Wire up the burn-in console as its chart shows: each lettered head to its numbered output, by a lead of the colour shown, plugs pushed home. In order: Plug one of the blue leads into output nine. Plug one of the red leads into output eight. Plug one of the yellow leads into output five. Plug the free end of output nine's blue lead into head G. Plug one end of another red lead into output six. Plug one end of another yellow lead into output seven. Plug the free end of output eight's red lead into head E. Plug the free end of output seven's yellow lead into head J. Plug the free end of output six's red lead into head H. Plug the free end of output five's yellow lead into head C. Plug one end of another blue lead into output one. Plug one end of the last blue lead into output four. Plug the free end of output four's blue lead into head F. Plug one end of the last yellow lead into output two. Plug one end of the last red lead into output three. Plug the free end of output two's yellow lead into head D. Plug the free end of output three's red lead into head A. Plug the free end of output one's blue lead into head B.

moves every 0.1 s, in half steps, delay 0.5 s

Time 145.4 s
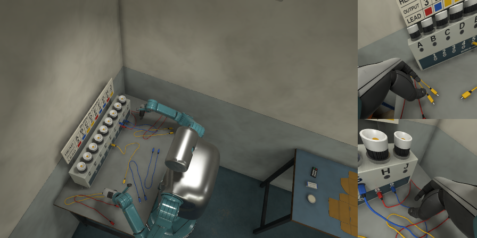C556 R485892508486595472477525594013t515527624i515567626m507543574e564870496 L451897366501594533599505484012t515472624i515434625m506456574e516886295

R544526532527462473500
R546526532529462472500
R545526530531464473500
R545526530535464477500
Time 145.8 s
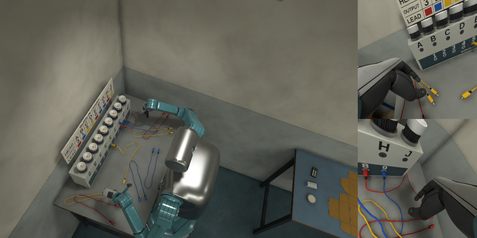C556 R494896516516598488456518588013t515527624i515567626m507543574e569863502 L451897366501594533599505484012t515472624i515434625m506456574e516886295

R545528530535464478500
R548530531537466478500
R548532531538466482500
R545532530537468484500
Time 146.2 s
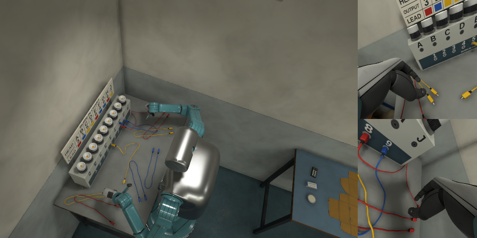C556 R506902524537591519434511575013t515527624i515567626m507543574e576857506 L451897366501594533599505484012t515472624i515434625m506456574e516886295

R542530527532472488500
R532526521523480493500
R522522516513488496500
R512514511
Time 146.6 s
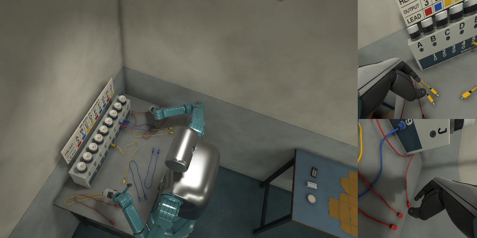C556 R515907531540578548420504560013t515527624i515567626m507543574e584850508 L451897366501594533599505484012t515472624i515434625m506456574e516886295

R506510506502500499500
hold
hold
hold
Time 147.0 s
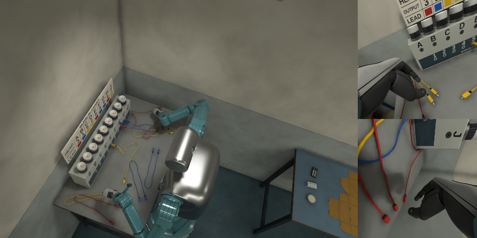C556 R521912537536565567412500547013t515527624i515567626m507543574e589846508 L451897366501594533599505484012t515472624i515434625m506456574e516886295

R507520508
R514540517
R517554522
R517554522t500502500i500496500
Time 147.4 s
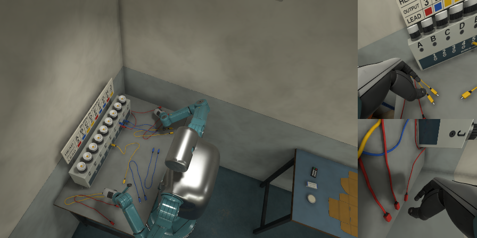C556 R522913538536564568412500547013t515527624i515567626m507543574e589847508 L451897366501594533599505484012t515472624i515434625m506456574e516886295

R514548517t500505500i501494500
R509534514i501494500
R505518509t500504500i501494500
Rt499504500i500494500
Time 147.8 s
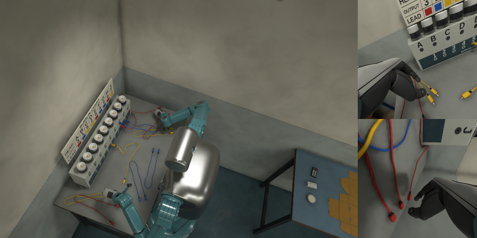C556 R525922541536564568412500547013t515527624i515567626m507543574e590850507 L451897366501594533599505484012t515472624i515434625m506456574e516886295

Rt499504500i500494500
Rt499500500i500498499
Rt501510497i502489496m500500498
Rt503521492i504479491m500500497
